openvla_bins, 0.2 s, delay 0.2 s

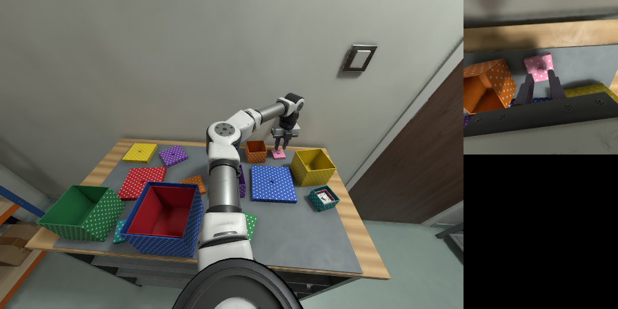R 234 -36 793, -1 73 69, 99 -6 8, 28. Base. Camera 588, 0 -72 -69

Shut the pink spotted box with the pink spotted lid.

127 134 133 128 128 129 65 128 128 128
